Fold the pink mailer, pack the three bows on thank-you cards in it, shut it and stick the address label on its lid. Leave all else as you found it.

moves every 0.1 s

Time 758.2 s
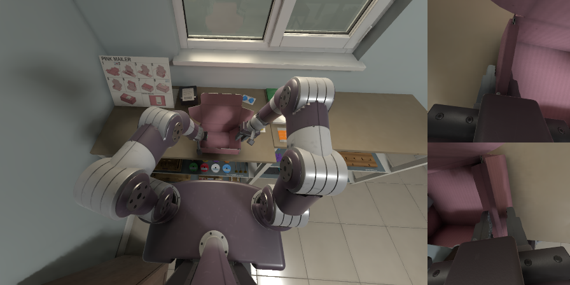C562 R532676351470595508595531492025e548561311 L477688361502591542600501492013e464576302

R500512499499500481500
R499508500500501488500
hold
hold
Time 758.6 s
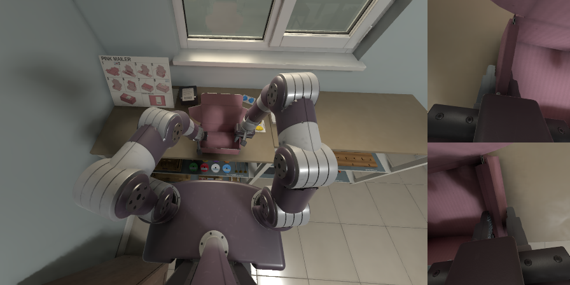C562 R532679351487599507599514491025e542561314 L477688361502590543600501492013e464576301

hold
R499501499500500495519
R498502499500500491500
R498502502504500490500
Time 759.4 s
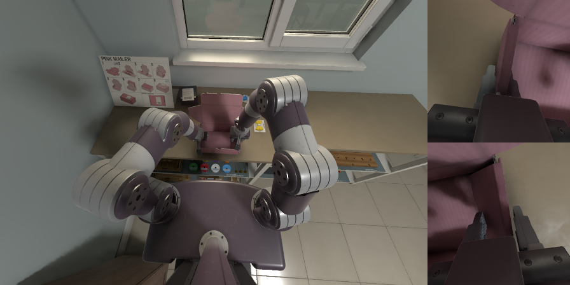C562 R530680353505597523600497493044e534562309 L477688361502590543600501492013e463577301

R500500507515500492500
R501501506515500492500
R500501505514500492500
R500501503509500495500e499516483
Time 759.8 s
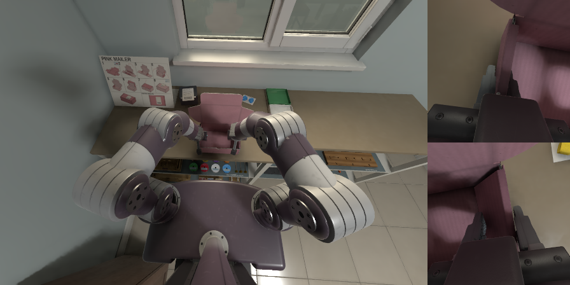C562 R530680357515589543599487491045e534573292 L476688361502590543600501493013e463577301

hold
hold
R500502499500500500500
hold
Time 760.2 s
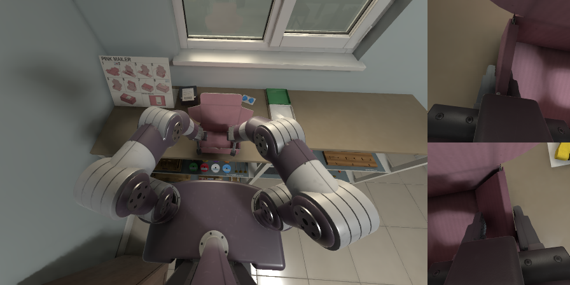C562 R530680357516587546599486491045e534574291 L476688361502591542600501493013e463576302

hold
R500502498 L502496500502501500537
R500503498 L502494501502501501500
R502506498499501496500 L503490502504501504500
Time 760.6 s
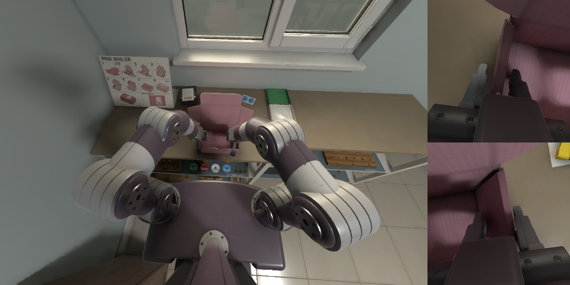C562 R530681357516587546599486491044e534575291 L477687361502590543600502493050e463576301

R504509498499500492500 L503488502505501505500
R504508498499500494500e494507506 L503491502504501504500
Re497503504
hold
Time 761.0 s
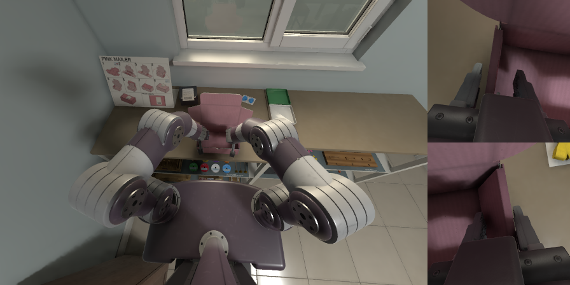C562 R531683357522586546597479492044e532577293 L478684362497588548599508492050e465575299

hold
hold
hold
L500498499
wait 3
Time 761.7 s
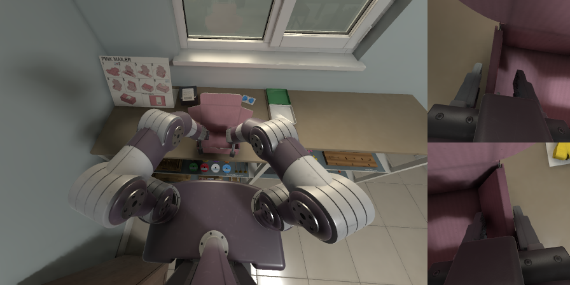C562 R531683357522586545597479491044e532577293 L478684362497588548599508492050e465575298

R504501498500500500490 L500498497494499500500
R507501498500500500490e502498502 L500496494488499500500e505488515
R507500499500500503490 L500497493486500500500
R504500499500500505490 L501496493486500499500
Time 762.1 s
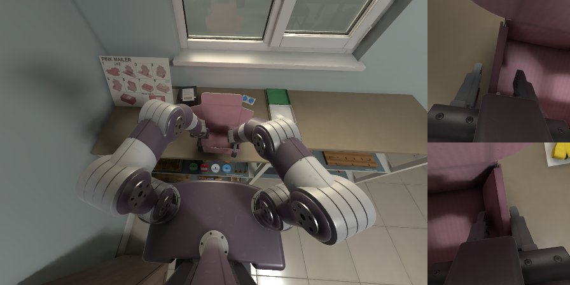C562 R532684357520587546598482492034e534576292 L478683360497592538599507492050e466570305

R503500500500500505490 L500497494487499500500
R502500499500501504490 L499497495489499500500
R501500498500501504490 L499498495490499500500
R500499498500500502490 L498498494489499501500
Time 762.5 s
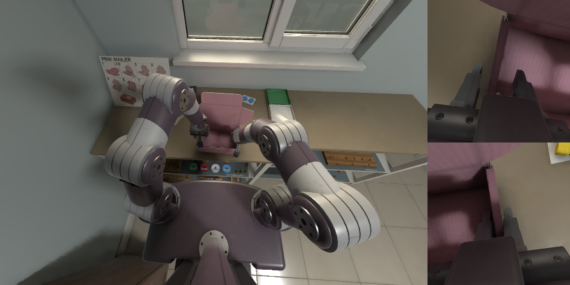C562 R533683356510588546599493491016e537576290 L477681358497598519600505492050e469563316

R500499499500500499492 L499497492487500500500
R500499499500500499493 L501498493490500499500
R500500499500500498493 L501499497
R501500499500500498493
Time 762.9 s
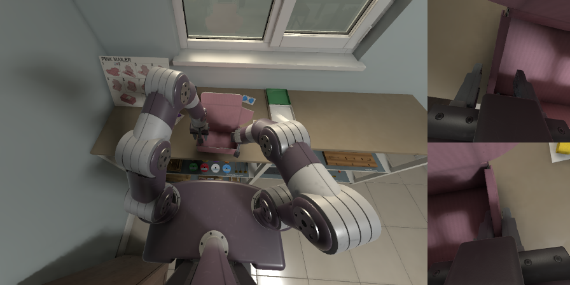C562 R533683356509588547599495491013e537576290 L477681356497600506600504492050e469562320

hold
hold
R501501499500500497509
R501505499
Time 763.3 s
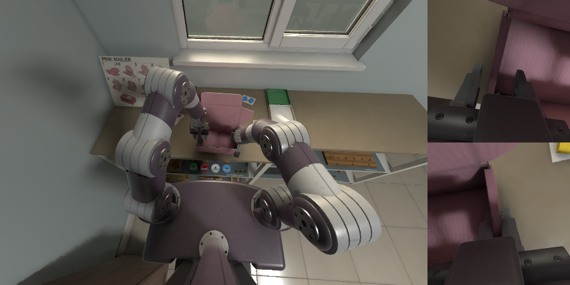C562 R533684356509588546599494491014e537576290 L477681356497600506600504492050e469562320

R500510500500500498509
R500513500500500499509
R500512499
R501509499500500499509
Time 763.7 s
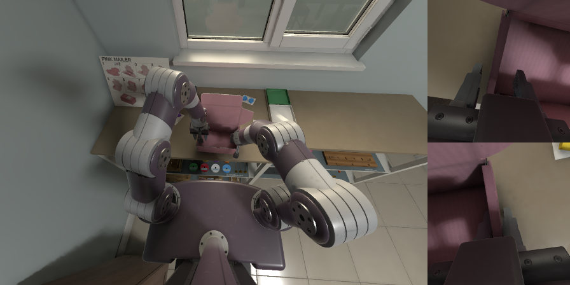C562 R533687357510588547599493491016e536578292 L477681356497600506600504492050e469562320

R501508499
R500509499
R500511499
R500511499
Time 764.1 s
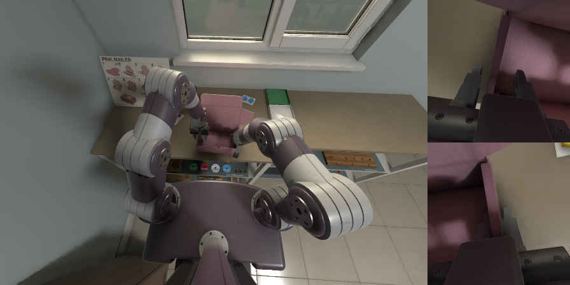C562 R533688357510589545599494491016e536578296 L477681356497600506600504492050e469563321

R501511500
R501512500
hold
hold
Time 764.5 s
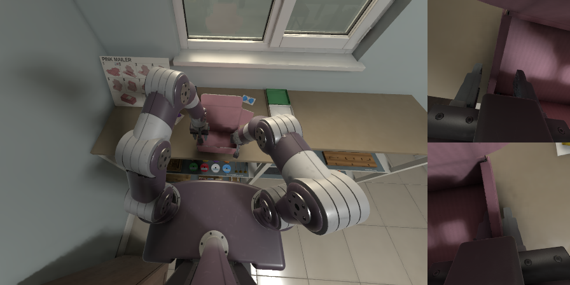C562 R533688357510589544599494491016e536577297 L478681356497600507600504492050e469563321

R501506501503499499490
R501501501
R501498504e500502497 L501499503e500500499
R502496508503499497493 L501498506e500503502
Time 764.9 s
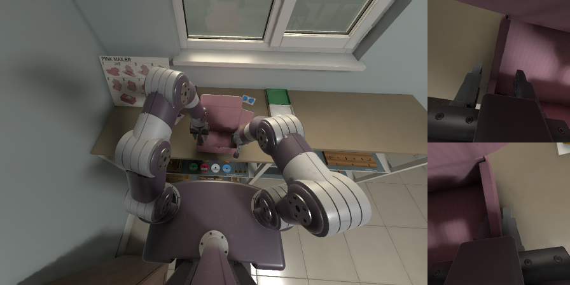C562 R533688357508589544599496491014e536576296 L478681356497600506600504492050e469563320

R502496511503499496493 L500499509e500504504
R502498512502500496493 L500499510e500504505
R502499508 L500499506e500503503
R501500503 Le500501502
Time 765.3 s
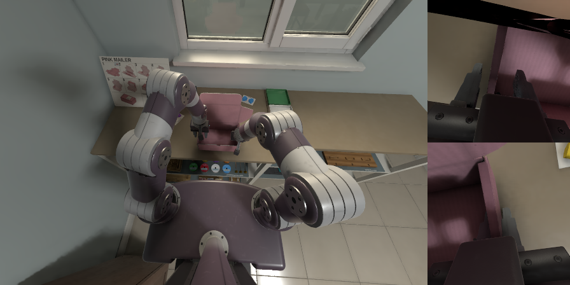C562 R533687360507589545600496492013e536576299 L478681360496600506600504492050e469565321

hold
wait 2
L500500500
hold
hold
